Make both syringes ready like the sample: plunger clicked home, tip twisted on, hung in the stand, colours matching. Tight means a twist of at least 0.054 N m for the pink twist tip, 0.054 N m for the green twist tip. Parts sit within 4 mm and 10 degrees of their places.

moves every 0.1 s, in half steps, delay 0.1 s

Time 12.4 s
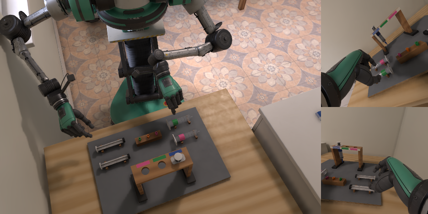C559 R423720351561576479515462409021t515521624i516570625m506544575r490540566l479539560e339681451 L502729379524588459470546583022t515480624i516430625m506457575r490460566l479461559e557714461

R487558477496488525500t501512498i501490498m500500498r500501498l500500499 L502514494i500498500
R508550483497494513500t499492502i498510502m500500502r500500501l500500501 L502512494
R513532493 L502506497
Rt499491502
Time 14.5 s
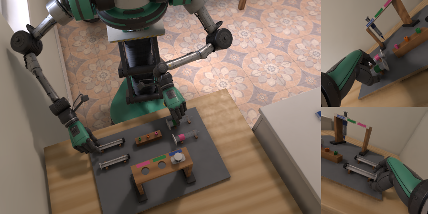C559 R427744347547586481533462413019t515523625i515571625m506544575r490540566l479539560e348695444 L506742374525588459471547583022t515479624i515427625m506457575r490460566l479461559e558715464

hold
hold
R500502500500498500500t500504500i500499501 Lt500497500i500502500
Rt500507500i500497501 Lt500495500i500504500
R500500500500500500500i500496500
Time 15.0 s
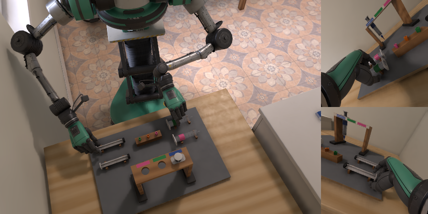C559 R427745347547586481533463413018t515524625i515571625m506544575r490540566l479539560e348695444 L506742374525588459471547583022t515479624i515428625m506457575r490460566l479461559e558715464

Rt500505500i500494500 Lt500496500i500504500
R502498501t500500499i500494500 Lt500496500i500504500
Rt500499500i500495500 Li500504500
Rt500501500i500498500 Lt500496500i500499500
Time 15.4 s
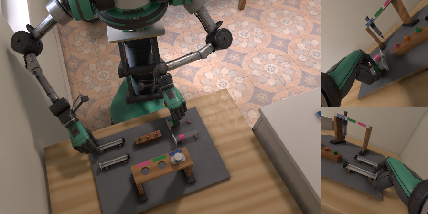C559 R427745347547586481533463413010t515529625i515565626m506544574r490540566l479539560e348695444 L506742374525588459471547583014t515473624i515432625m506457575r490460566l479461559e558715464

Rt501506499i501494498m500500499r500500499 Lt500496500
Rt501513497i502488496m500500497r500500497l500500498
Rt502519494i503482493l501500497 Lt499496500
Ri503482494m500500497r500500497 Lt500496500
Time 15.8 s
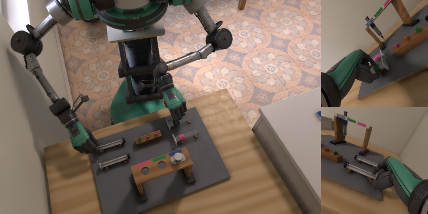C559 R427745346547586481533462413006t514532624i516563625m506544573r490540565l479539559e348695444 L506742374525588459471547583011t515469624i515431625m506457575r490460566l479461559e558715464

Rm500500497r500500497l501501497 Lt500497499i500504499m500500499
Rm500500497r500500497 Lt501492497i501511498m500500497r500500497l500499498
Rm500500497r500500497l500500498 Lt502485494i502518495l500500497
Rm500500497r500500497l500500498 Lt502483494i502517495m500500497r500500497
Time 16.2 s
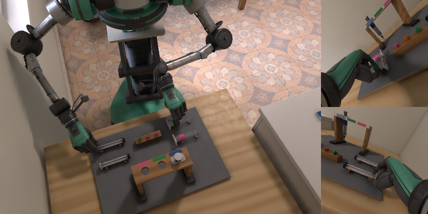C559 R427745346547586481533463413004t514534623i516562625m506544570r491540562l479540556e348695444 L506742374525588459471547583009t515468624i515431625m506456574r490460566l479461559e558715464

Lt502483494i502517495m500500497r500500497l501499498
Rm500500497r500501498l500501498 Lm500500497r500500497l501499498
Lm500500497r500500497l501499498
Rm500500497r499501498l500501498 Lm500500497r500500497l500500498
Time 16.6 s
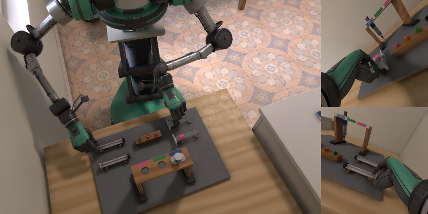C559 R427745346547586481533463413004t514534623i516562625m506544566r491540558l479540553e348695444 L506742374525588459471547583007t515467624i515433625m506456570r490460562l479460556e558715464

hold
Lm500500498l501502500
Rt503514495i502482493m500501499r500502499l500501499
Lr500499499
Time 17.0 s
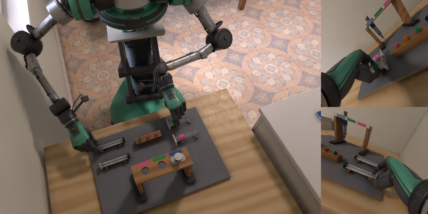C559 R427745346547586481533463413004t514534623i516562625m506544563r490541557l478541551e348695444 L506742374525588459471547583007t515467624i515433625m506456566r490460559l479460554e558715464

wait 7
Rl501499502
hold
hold
Rl501499501
hold
Rl501498501
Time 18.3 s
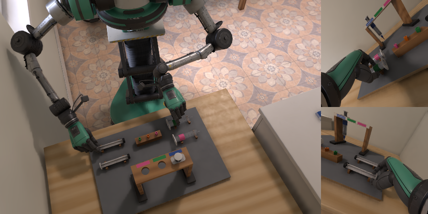C559 R427745346547586481533463413004t514534623i515562625m506545563r490543556l479540553e348695444 L506742374525588459471547583007t515467624i515433625m506456566r490459559l480462554e558715464

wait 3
R502492501 L500490500
R502480501 L500478500
R502460501 L500458500
R502442501497498500500 L500444500500502503500
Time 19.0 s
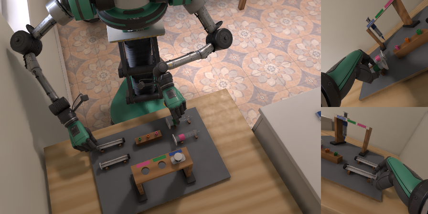C559 R427743346547586481533463413005t514533623i515561625m506545563r490543556l479539553e348694444 L506740374525588459471547583007t515467624i515433625m506456566r490459559l480462554e558715463

R503432502492494504500 L495436496503506510500e511480486
R508430503487490507500 L489438491505510517500
R513428503478482511500 L481444485509518527500
R519430502470476515500 L474452482511524537500
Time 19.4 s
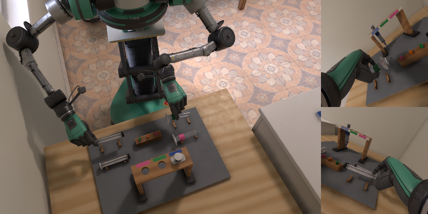C559 R428729347545586477539458418005t515533623i515561625m506545563r490543556l479539553e346690444 L504727373515590460471543586007t516467624i515433625m506456566r490459559l480462554e560711461

R522432502462472518500 L472460478512526546500
R525434504458468520500 L469464475513528551500
R525436504457466522500 L467468474514530552500
R526438506457466522500 L467470474514530552500e510488497
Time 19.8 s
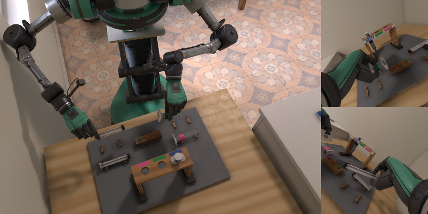C559 R432715347541584464560445441005t515533623i515561625m506545563r490543556l479539553e345687443 L497720368479593469477526594007t516467624i515433625m506456566r490459559l480462554e562709461

R526440506457466522500 L468470472514530552500
R525440504455466521500 L467472471513530554500
R523440503455466521500 L467480471513530554500
R523444503457466522500 L465488470512530553500
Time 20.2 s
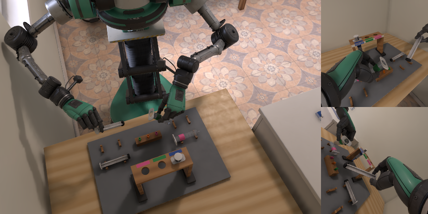C559 R437703347539576448578443476005t515533623i515561625m506545563r490543556l479539553e346687441 L488714363442580487492510599007t516467624i515433625m506456566r490459559l480462554e562707459

R523446503457468522500 L465494470513530551500
R523450503455468521500 L465502470514530552500
R522452505455466521500e522508476 L462508470514530552500
R520454503457466522500 L461510472514528552500
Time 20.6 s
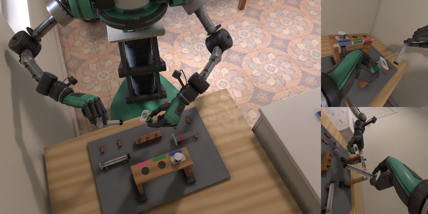C559 R441693347542565437587451507005t515533623i515561625m506545563r490543556l479539553e350690438 L481712359419559506509502600007t516467624i515433625m506456566r490459559l480462554e556710455

R522454502457466522500 L461510472513528551500
R522456502457466522500 L463514473513528548500
R522454502457466522500 L467516477510524542500
R520454501458468520500 L471518482509518533500
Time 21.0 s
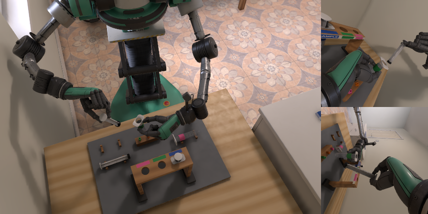C559 R447682347551550429586475544005t515533623i515561625m506545563r490543556l479539553e355691432 L472713353407522531531499595007t516467624i515433625m506456566r490459559l480462554e540712446

R519460502462472518500 L483518489507510521500
R516466502470478515500 L492518497
R510480500481486511500 L500512500
R504490501492494504500 L502506501
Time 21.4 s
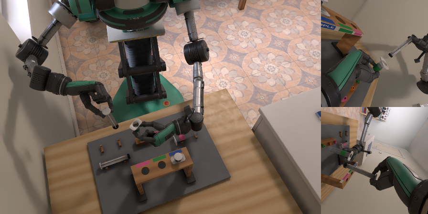C559 R450674347559538429578497563005t515533623i515561625m506545563r490543556l479539553e361690425 L469716352408509538538500593007t516467624i515433625m506456566r490459559l480462554e530709440

L502502501
R499498502500500500500
hold
hold
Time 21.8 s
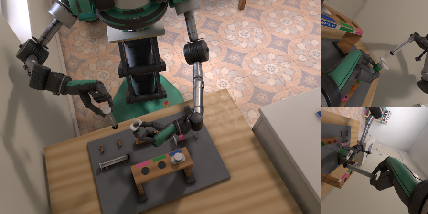C559 R450673347559538429577500564005t515533623i515561625m506545563r490543556l479539553e362690424 L469717352408509537537500593007t516467624i515433625m506456566r490459559l480462554e530710440

hold
R522506507 L500502500498500499500
R542512515499500502500e507500495 L502506501497500498500
R561516523499500504500 L502508501497502495500
R567514525 L504510501495500493500
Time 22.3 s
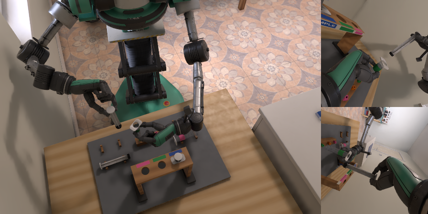C559 R455675349559538429577500564005t515533623i515561625m506545563r490543556l479539553e362690424 L469717352408510537537500593007t516467624i515433625m506456566r490459559l480462554e530709440

R564516523499500504500 L503508500495500493500
R550514517 L502508501
R531508512 L500502500497500498500
R513502506 L499502502498500499500
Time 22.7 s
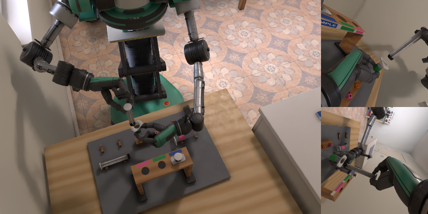C559 R466678353558539429577503564005t515533623i515561625m506545563r490543556l479539553e366691421 L470719352408515537538501593007t516467624i515433625m506456566r490459559l480462554e530709440

hold
hold
hold
R499504502 L502500501
R499508502 L500502503
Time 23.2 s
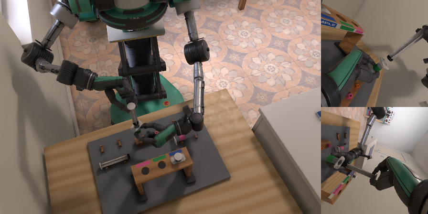C559 R468678354558539428577503564005t515533623i515561625m506545563r490543556l479539553e367691421 L470720352408516537538502593007t516467624i515433625m506456566r490459559l480462554e530709440

R499510502 L500504503
R502512501 L499504502
R502512501 L500504500
R502512501 L500506500
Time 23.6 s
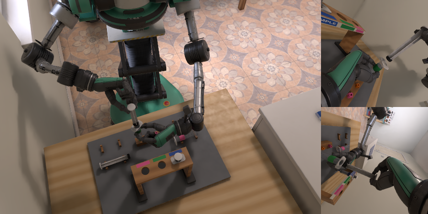C559 R468680354558539428577503564005t515533623i515561625m506545563r490543556l479539553e366692422 L470721352408516537538502593007t516467624i515433625m506456566r490459559l480462554e530710440

R499510502 L500506500
R499508502 L500506500
R500504500
R500502500
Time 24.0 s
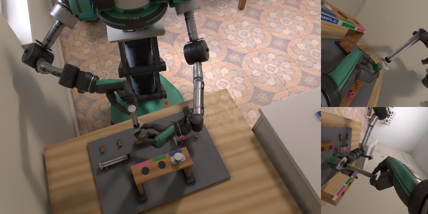C559 R468683354558539428577503564005t515533623i515561625m506545563r490543556l479539553e366693423 L470722352408515537538502593007t516467624i515433625m506456566r490459559l480462554e529709440

hold
hold
hold
R500506500498500499500
R500514500
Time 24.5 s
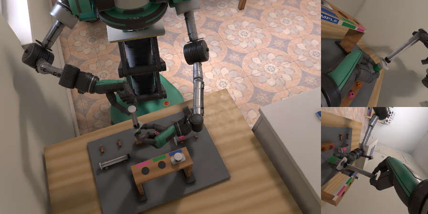C559 R468683354558539428577503564005t515533623i515561625m506545563r490543556l479539553e366693423 L470722352408516537538502593007t516467624i515433625m506456566r490459559l480462554e529709440

R500516500
R500510500
R500510500
R502514501
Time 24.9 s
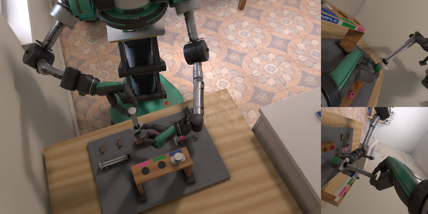C559 R468685354558538428577502564005t515533623i515561625m506545563r490543556l479539553e366694423 L470722352408516537538502593007t516467624i515433625m506456566r490459559l480462554e529709440

R502522501
R500530500e494508508
R498544499e493512512
R497558500e493518515
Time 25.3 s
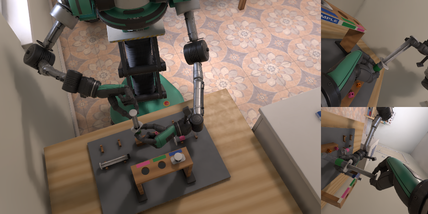C559 R469690354558538428577502564005t515533623i515561625m506545563r490543556l479539553e366696425 L470722352408516537538502593007t516467624i515433625m506456566r490459559l480462554e529709440

R498564499
R498564499
R500554500
R500546500
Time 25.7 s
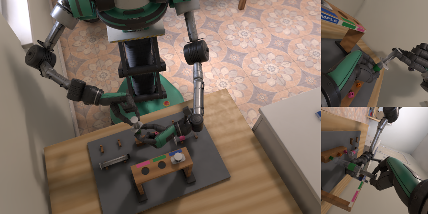C559 R468702354559538428577502564005t515533623i515561625m506545563r490543556l479539553e365700428 L470722352408516537538502593007t516467624i515433625m506456566r490459559l480462554e530710440

R500532500
R500520500
R500510500
R500506500
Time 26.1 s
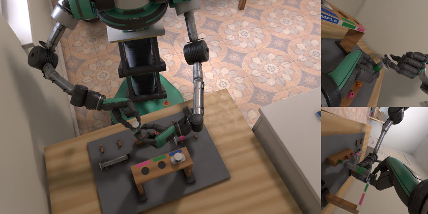C559 R468709354559538428577502564005t515533623i515561625m506545563r490543556l479539553e365703429 L470722352408516537538502593007t516466624i515433625m506456566r490459559l480462554e530710440

hold
R500504500
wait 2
Rt499490500i500504500l500499501
Rt499489501
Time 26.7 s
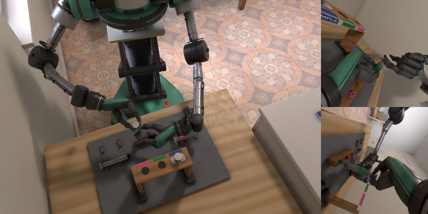C559 R468709354559538428577502564005t515533623i515561625m506545563r490543556l479539553e365703430 L470722352408516537538502593007t516466624i515433625m506456566r490459559l480462554e530710440

Rt499487501
Rt498488500i499504500
Rt499495500i501504500
Ri502505500
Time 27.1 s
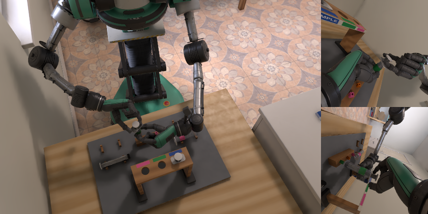C559 R468710354559538428577502564022t513518624i515566625m506545563r490543556l479538554e365704430 L470722352408516537538502593007t516466624i515433625m506456566r490459559l480462554e530710440

Rt500501500i502505500
Ri502506500
Ri502505501
Ri503505501
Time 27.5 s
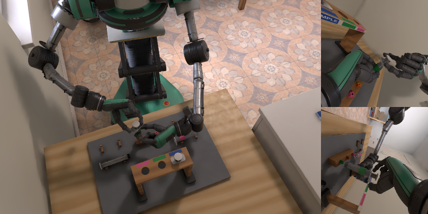C559 R468710354559538428577502564025t513519624i518573625m506545563r490543556l479538554e365704430 L470722352408516537538502593007t516466624i515433625m506456566r490459559l480462554e530710440

Ri503505501
Ri503505500
Ri503505500
R500496500500498500500i503503500
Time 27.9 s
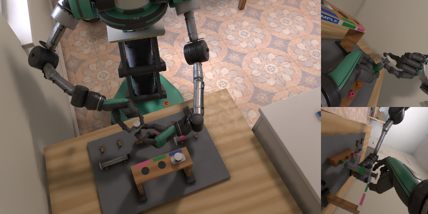C559 R468710354559538428577502564027t513519624i521576625m506545563r490543556l479538554e365703430 L470722352408516537538502593007t515467624i515433625m506456566r490459559l480462554e530710440

R500488500500494500500i502501500
R500478500500490500500i500499501
R498470499500490500500i498497500
R495468496498488499500
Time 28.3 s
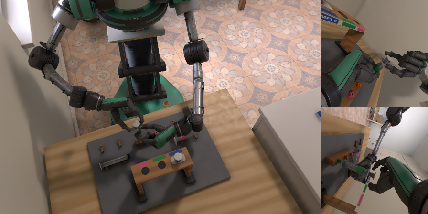C559 R468707354562538431574502567028t513519624i522577626m506545563r490543556l479538554e366703429 L470722352408516537538502593007t515467624i515433625m506456566r490459559l480462554e530710440

R489476491495486493500
R481486485492486488500
R477494481490488484500
R478502483490490487500
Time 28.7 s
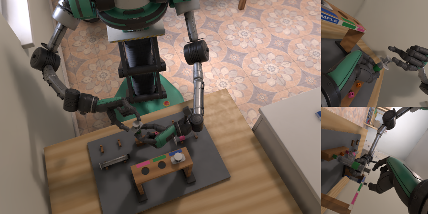C559 R466702352570532436568501574026t513519624i521575625m506545563r490543556l479538554e368703427 L470722352408516537538502593007t515467624i515433625m506456566r490459559l480462554e530710440

R486506489492494491500
R492510494497498495500e500502503
R497512498
R498514499500500500500
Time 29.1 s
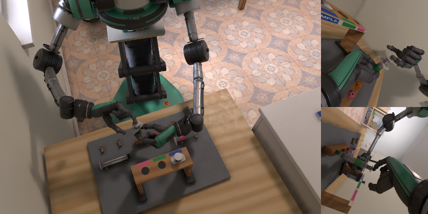C559 R463704349574524437565500576026t513519624i521575625m506545563r490543556l479538554e370706428 L470722352408516537538502593007t515467624i515433625m506456566r490459559l480462554e530710440

R498516499i501500500
R498520499i502500500
R498524499i502500500
R498528499
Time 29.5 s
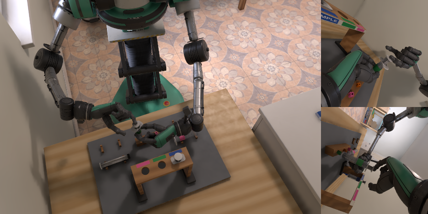C559 R463705349574523437565499576027t513519624i518576625m506545563r490543556l479538554e370706428 L470722352408516537538502593007t515467624i515433625m506456566r490459559l480462554e529709440

R498530496
R498532496
R500534497
R500534497i504497500
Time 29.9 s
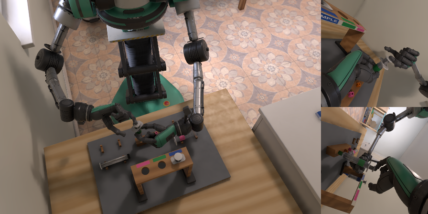C559 R463706349575522437565498576028t513519624i515579625m506545563r490543556l479538554e370707429 L470722352408516537538502593007t515467624i515433625m506456566r490459559l480462554e529709440

Ri504497500
hold
Ri506496501
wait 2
R501520498t502501501i502494501m500499512r500498510l500501506
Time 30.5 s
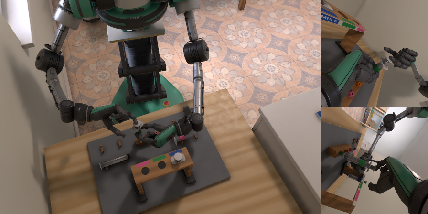C559 R463707349575522437565497576030t513519624i513581625m506545563r490543556l479538554e371708429 L470722352408516537538502593007t515467624i515433625m506456566r490459559l480462554e530709440

R502512501
R503502502
R504494501t501501500i502498500
R504484501t501506499i502493499m500500499r500500499l501500499
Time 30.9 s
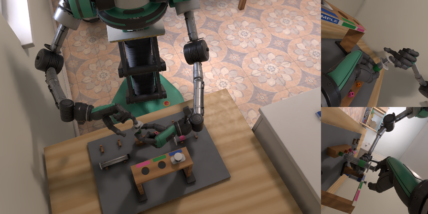C559 R463706349575523438565498576027t514519625i513579626m506544573r490540565l478539559e370707429 L470722352408516537538502593007t515467624i515433625m506456566r490459559l480462554e530710440

R505478504t501500500i502497500m499500500r500499500l501500500
R507480508501500506500t500498500
R511486512504500508500i500501500m500500501r500500501
R516496515507500511500
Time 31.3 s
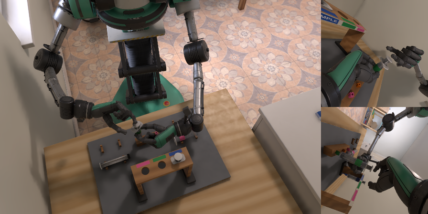C559 R464703350574525438565500576023t515521625i516574625m506544574r490540566l479539559e370705428 L470722352408516537538502593007t515467624i515433625m506456566r490459559l480462554e530710440

R521502519510500513500
R519508518510500513500
R515514517507500511500
R510520510e496496499
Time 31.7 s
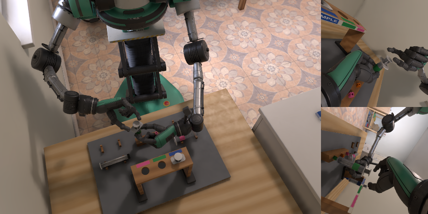C559 R467704353571535439565501576025t515519625i515575625m506544574r490540566l479539560e369703426 L470722352408516537538502593007t515467624i515433625m506456566r490459559l480462554e530710440

R503526505
R500524500502500501500
R498522499
R500512500
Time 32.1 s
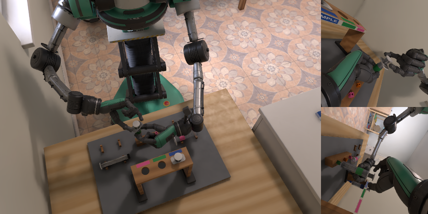C559 R468708355570538440565501576025t515519625i515575625m506544574r490540566l479539560e369703427 L470722352408516537538502593007t515467624i515433625m506456566r490459559l480462554e530710440

hold
hold
hold
R500500500498500499500t500506500i500496500
R500502500
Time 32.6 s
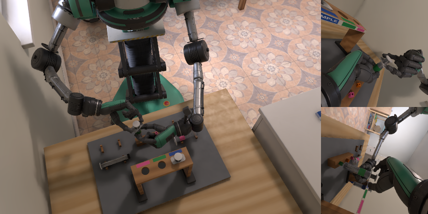C559 R468710355570538440565502576025t515519625i515574625m506544574r490540566l479539560e369704427 L470722352408516537538502593007t515467624i515433625m506456566r490459559l480462554e530710440

R500502500502502494500t500506500i500496500
R500502500506504492500t500505500i500496500
R500502500509506492500t500504500i500496500
R500500500509504492500t500505500i499496500
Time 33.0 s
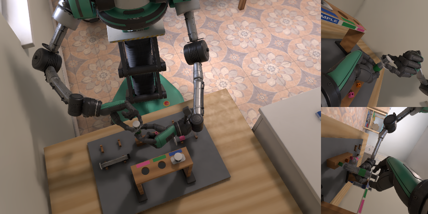C559 R468710354571537439566497575015t514526625i515569625m506544574r490540566l479539560e369705428 L470722352408516537538502593007t515467624i515433625m506456566r490459559l480462554e530710440

Rt501505500i500496500
R502500501502502497500t501505500i500496500
Rt501505500i500496500
Rt501505500i500496500
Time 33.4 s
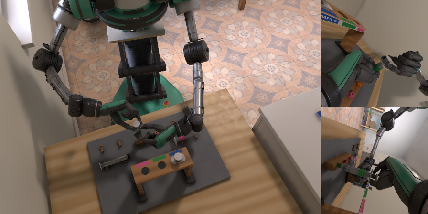C559 R468710354571537439567492574008t514531625i515565625m506544574r490540566l479539560e369706428 L470722352408516537538502593007t515467624i515433625m506456566r490459559l480462554e530710440

Rt501501499i500496500
Rt501504498i500497499
Rt502510497i501492498m500500498r500500498l500500498
Rt502515496i502489496m500500497r500500497l500500497
Rt502509498i501493498m500500497
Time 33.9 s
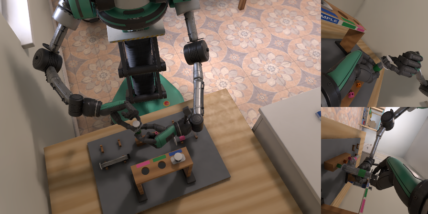C559 R468710354571537439567492574006t514533624i515562625m506544574r490540566l479539559e369706429 L470722352408516537538502593007t515467624i515433625m506456566r490459559l480462554e530710440

Rt502507498i501495498m500500497r500500497l501500497
Rt501506498m500500497r500500497 L500500500
Rm500500497r500500497l500500498
Rm500500497r500500497l500501498
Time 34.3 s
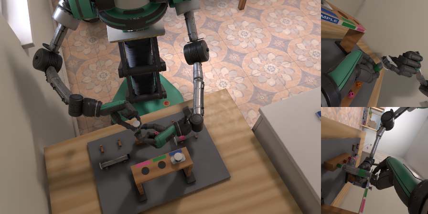C559 R468710354570537439567492574005t514533624i516563625m506544570r490540562l479539556e369706429 L470722352408516537538502593007t515467624i515433625m506456566r490459559l480462554e530710440

hold
Rm500500497r499501499
Rt502512497i501489497m500500498r499502499l500501499
Rt503520493i503481493
Rt504524491i504478491m500500498r500501498l500501499
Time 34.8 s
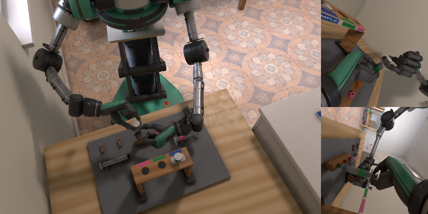C559 R468710354570537439567492574005t514534624i515562625m507544566r490541559l479541553e369706429 L470722352408516537538502593007t516467624i515433625m506456566r490459559l480462554e530710440

Rt503524491m500501498r500501498l500501499
R499500502m500501498l500501498
hold
Rt503523491m500500499r500501499
Rl502496503
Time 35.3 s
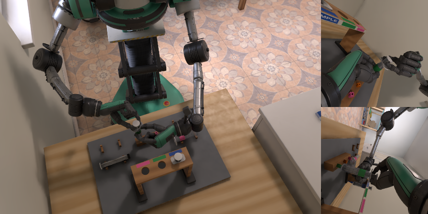C559 R468710355570536439567492573004t514534624i517562625m507545563r490542556l478542551e369706429 L470722352408516537538502593007t516467624i515433625m506456566r490459559l480462554e530710440

hold
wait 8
Lt501491498i501508498
Lt501500500i500501500
Lt500501500i500499500
